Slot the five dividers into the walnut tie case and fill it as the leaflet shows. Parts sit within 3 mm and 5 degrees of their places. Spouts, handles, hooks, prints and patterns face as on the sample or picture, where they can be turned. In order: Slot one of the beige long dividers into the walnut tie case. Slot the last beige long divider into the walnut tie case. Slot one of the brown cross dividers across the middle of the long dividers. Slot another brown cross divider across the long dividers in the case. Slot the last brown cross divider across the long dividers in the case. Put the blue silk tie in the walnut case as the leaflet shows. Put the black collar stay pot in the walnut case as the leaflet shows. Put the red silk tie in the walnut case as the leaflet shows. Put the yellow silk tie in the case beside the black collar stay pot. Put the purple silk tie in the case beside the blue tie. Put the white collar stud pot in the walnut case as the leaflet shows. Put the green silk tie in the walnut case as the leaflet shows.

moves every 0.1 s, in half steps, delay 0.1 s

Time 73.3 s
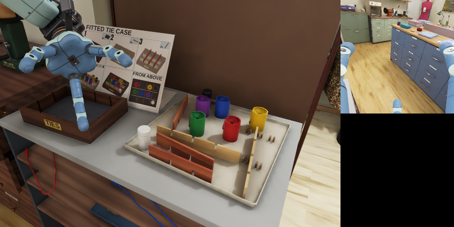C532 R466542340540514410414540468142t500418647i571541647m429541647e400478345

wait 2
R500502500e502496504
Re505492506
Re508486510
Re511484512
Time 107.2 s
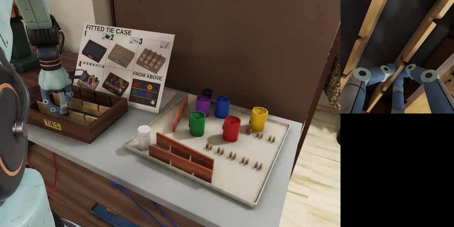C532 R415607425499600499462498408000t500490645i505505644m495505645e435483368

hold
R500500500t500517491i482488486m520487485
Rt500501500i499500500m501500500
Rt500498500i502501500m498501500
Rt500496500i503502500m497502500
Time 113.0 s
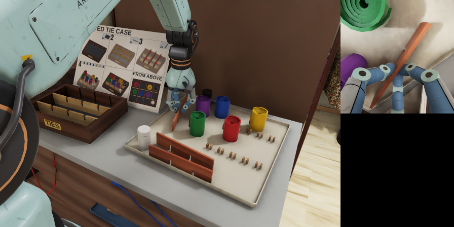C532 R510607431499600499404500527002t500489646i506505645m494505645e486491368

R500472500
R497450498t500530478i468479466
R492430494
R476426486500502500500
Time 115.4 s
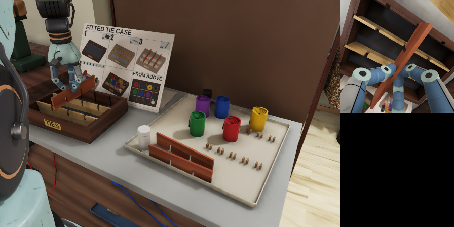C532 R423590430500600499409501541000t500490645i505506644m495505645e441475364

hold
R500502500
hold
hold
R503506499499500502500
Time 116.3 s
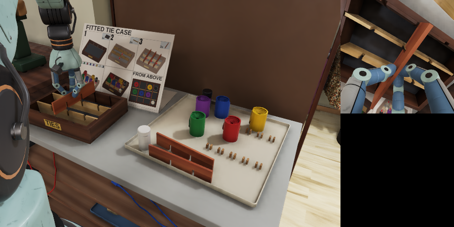C532 R423594431499600497409500541000t500490645i505506644m495505645e441479366

R501508503
R501508503
R500510500
R501514498504500498500t500529479m533478464
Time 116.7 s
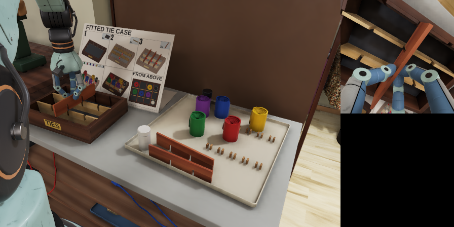C532 R423596431499600497409500541000t500490645i505506644m495505645e441480367

R499514497507500497500m533479465
R497510498
hold
R500500500
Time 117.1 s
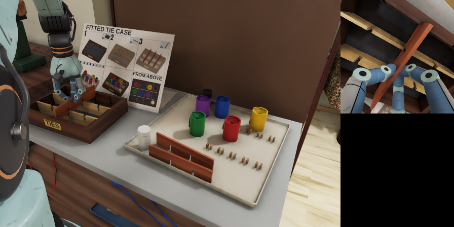C532 R423599431500600500409500541000t500490645i505506644m495505645e440480367

hold
hold
hold
R500512500
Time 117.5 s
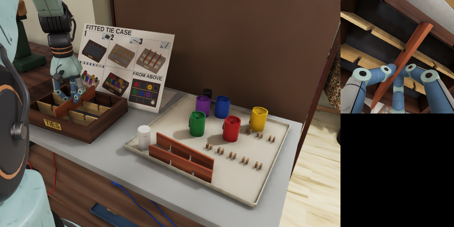C532 R423599431500600500409500541000t500490645i505506644m495506645e440480367

R500526500
R500532500
R500530500501500498500
R500524500
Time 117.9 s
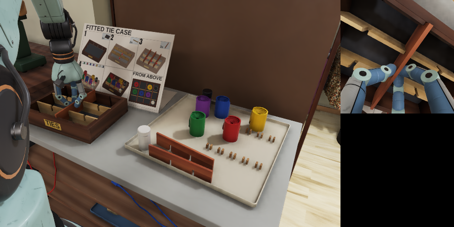C532 R423604431500600500409500541000t500490645i505506644m495506645e440483369

R500520500
R500510500
hold
hold
R500504500t500516491i481488485m519488485
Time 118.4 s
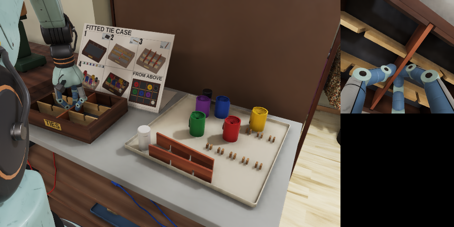C532 R423607431501600501409501541000t500490645i505506644m495506644e439485370

R500502500t500501500i499500500m501500500
Rt500498500i502501500m498501500
Rt500496500i503502500m497502500
Rt500489500i510504500m490505500
Rt500487500i511504501m489504501
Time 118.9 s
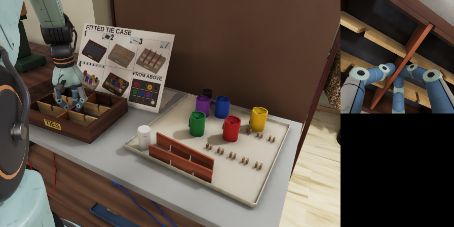C532 R423607431501600501409501541007t500487645i507508645m492508645e439485370

Rt500491500i513504502m489503501
R498490499t500497501i515505504m487503503
R498472499i517505505m486503504
R506460495500504500500i515504504m490503503
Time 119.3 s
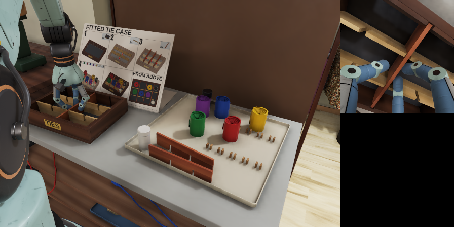C532 R423605431501600501409501541026t500476646i516511645m483510646e440484369

R519452486500512500500i505501501m498501500
R539458471500522500500i498499500m502500500
R562472456499534502500i495498499
R580482444499544502500
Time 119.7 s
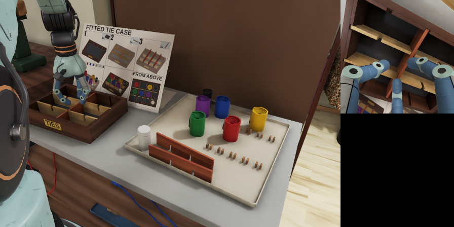C532 R429596426501600501415500552034t500477647i524513647m479512647e443476365

R585488440500548500500
R588492437498550499500i498500500
R588494437497550501500i499500500
R588494439500548500500
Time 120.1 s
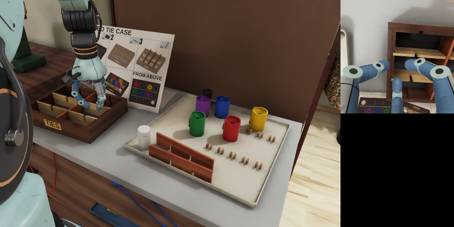C532 R448594413500600500439500579031t500477647i520511647m480512647e453466358

R588492439500548500500
R587492438498550499500
R587494438498550499500
R587494438498548499500
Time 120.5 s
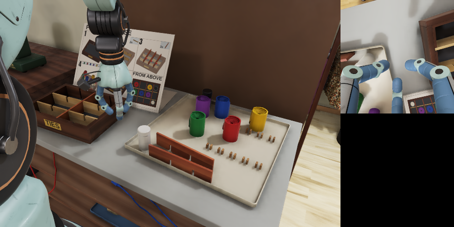C532 R468592400500600501473499596031t500477647i520512647m480512647e463459350

R587492438498548499500
R588492437497550501500
R588492439500550500500
R587494438500548500500
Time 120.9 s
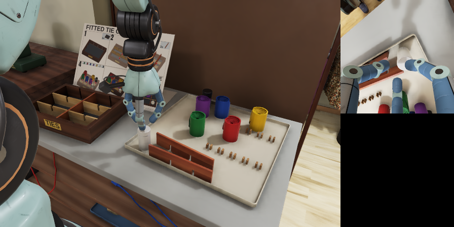C532 R487591386499600500511500599031t500477647i520512647m480512647e473455343

R587494438498548499500
R579496445498544499500
R566502453498536499500
R546510466498526499500
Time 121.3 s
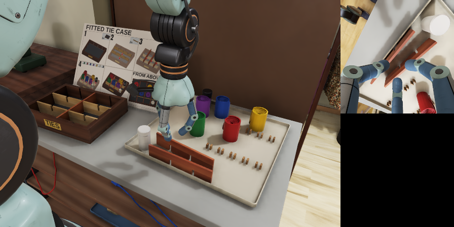C532 R506590374499600500544500590031t500477647i520512647m480512647e482453336

R524522483498516499500
R512524494
R504514498
hold
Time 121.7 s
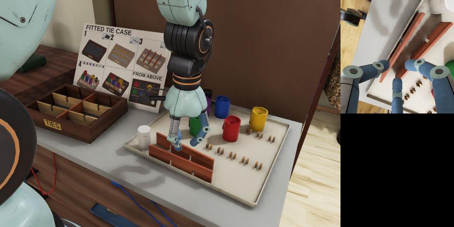C532 R511594370499600500553501585031t500477647i520512647m480512647e487455336

hold
hold
R499520502
R499538502
